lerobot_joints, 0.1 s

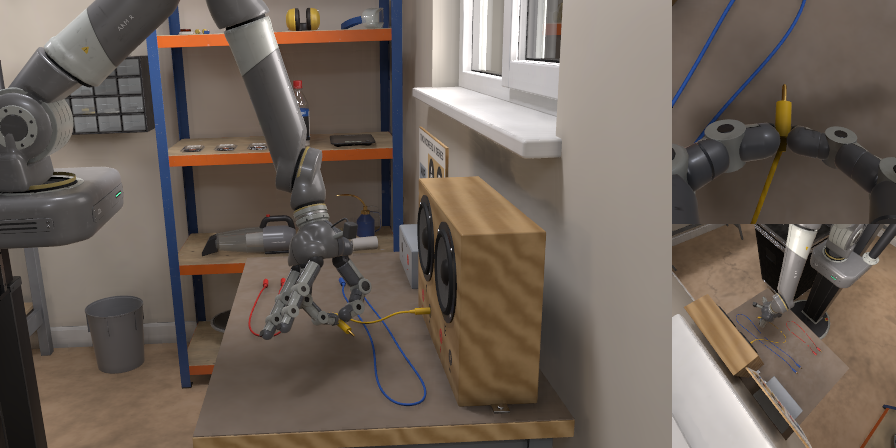R joints -2 42 4 120 110 -35 54, 558 -75 72, 21 -43 -88, -83 -55 8, 4, tips 0 -15 158, 30 126 155, 0 12 160, -30 125 157. Torso joints 835. Camera 500 -1142 537, 5 96 -26, 100 -6 -3
{"j1.pos": -2.1, "j2.pos": 42.5, "j3.pos": 4.1, "j4.pos": 120.5, "j5.pos": 109.5, "j6.pos": -34.6, "j7.pos": 53.7, "grip.pos": 3, "thumb_x.pos": 0.0, "thumb_y.pos": -15.4, "thumb_z.pos": 158.0, "index_x.pos": 30.3, "index_y.pos": 126.0, "index_z.pos": 155.5, "middle_x.pos": 0.0, "middle_y.pos": 12.4, "middle_z.pos": 160.3, "ring_x.pos": -30.3, "ring_y.pos": 125.0, "ring_z.pos": 156.8, "t1.pos": 834.7}

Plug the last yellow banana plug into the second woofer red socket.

{"j1.pos": 0.1, "j2.pos": 42.0, "j3.pos": 3.4, "j4.pos": 121.4, "j5.pos": 98.7, "j6.pos": -28.9, "j7.pos": 51.2, "grip.pos": 0, "thumb_x.pos": 0.0, "thumb_y.pos": -1.4, "thumb_z.pos": 149.4, "index_x.pos": 30.3, "index_y.pos": 126.0, "index_z.pos": 155.4, "middle_x.pos": 0.0, "middle_y.pos": -10.4, "middle_z.pos": 145.4, "ring_x.pos": -30.3, "ring_y.pos": 124.8, "ring_z.pos": 157.0, "t1.pos": 834.7}
